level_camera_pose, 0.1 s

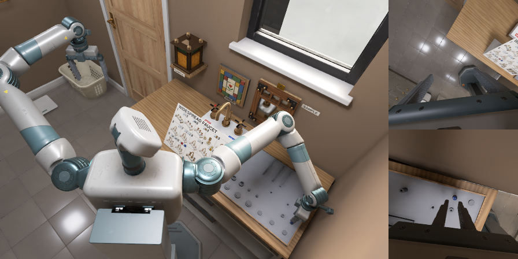R 537 1204 409, 0 100 0, -59 0 -81, 30. L -490 764 941, 0 100 0, 100 0 -2, 128. Base. Camera 1279, 2 78 63, 100 -2 0
R634801352500600500441500419030 L378691485500600500600500498128 B500500500

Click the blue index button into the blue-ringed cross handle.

R635806350500600500439500420030
